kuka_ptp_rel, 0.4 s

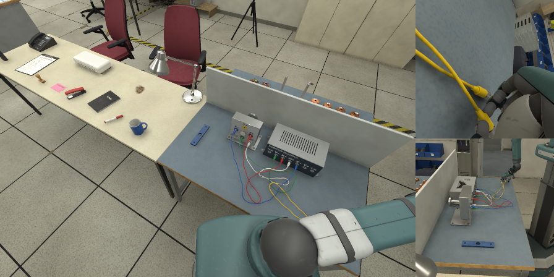R joints 80 81 111 -52 -35, 128 -426 12, -32 -21 -93, 61 -79 -3, 1, tips 18 35 105, 18 58 107, 7 45 64. Torso joints 867. Base. Camera 13 171 1010, 59 -1 -81, -1 -100 0

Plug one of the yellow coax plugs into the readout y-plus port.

PTP_REL {A1 -3.84, A2 -6.13, A3 3.03, A4 11.30, A5 -17.30}
GRIP(0.0)
SET_thumb({thumb_x -0.6, thumb_y -4.9, thumb_z 4.1})
SET_index({index_x -1.4, index_y 4.8, index_z 4.0})
SET_middle({middle_x 0.0, middle_y 0.8, middle_z -1.2})
